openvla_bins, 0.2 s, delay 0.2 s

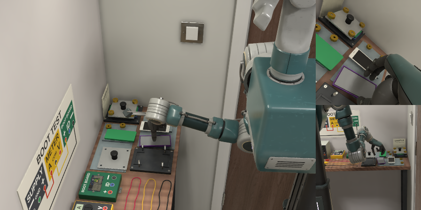R -13 104 1554, 0 77 63, 3 -63 77, 42, tips 15 18 124, 24 76 125, 6 76 125, -10 40 66, -22 39 59. Base. Camera 1108, 0 -79 -62

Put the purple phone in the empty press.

129 129 134 128 126 126 171 128 128 128 128 128 128 128 128 128 128 128 128 128 128 128 128 128 128
